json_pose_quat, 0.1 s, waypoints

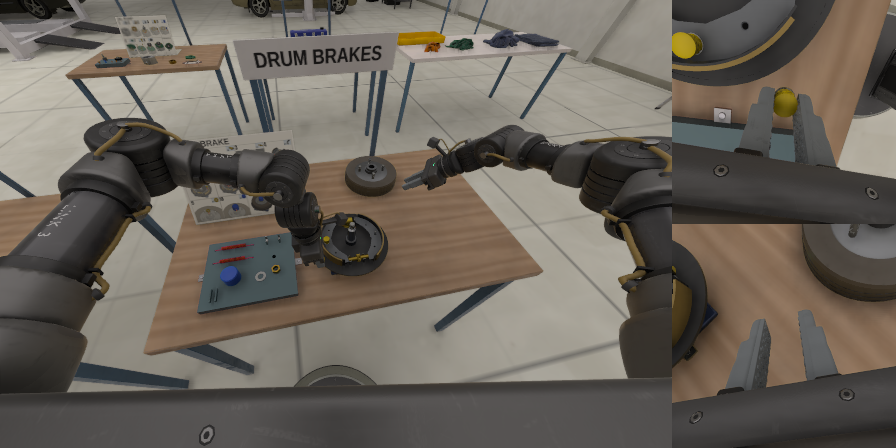R 711 -258 133, 28 64 -72, 91 -41 -1, 25. L 440 36 98, 1 -16 -99, -99 -10 1, 17. Base. Head -1 51. Camera 127 -2 643, 63 -1 -78, -2 -100 0
{"right": {"position": [0.711, -0.258, 0.133], "rotation": [0.206, -0.779, -0.501, -0.315], "gripper": 0.025}, "left": {"position": [0.440, 0.036, 0.098], "rotation": [0.057, 0.740, -0.667, 0.059], "gripper": 0.017}, "base": [0.000, 0.000, 0.000], "head": [-0.020, 0.891]}

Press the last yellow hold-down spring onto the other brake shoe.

{"right": {"rotation": [0.204, -0.781, -0.499, -0.315]}, "left": {"position": [0.480, -0.056, 0.114], "rotation": [0.058, 0.734, -0.674, 0.063], "gripper": 0.000}, "base": [0.000, 0.000, 0.001], "head": [-0.033, 0.894]}
